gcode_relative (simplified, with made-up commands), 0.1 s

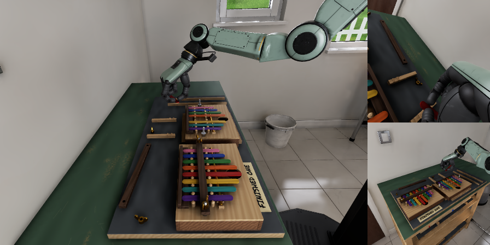R 690 -46 112, 1 0 -100, 72 69 1, 1, tips 22 41 129, 24 69 131, 8 53 79, -13 50 70. Camera 431 629 434, 28 -82 -50, -95 -30 -3

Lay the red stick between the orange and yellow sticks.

G91 G1 X-3.2 Y0.1 Z-2.4 A-0.4 B-0.2 C1.0 S0.0
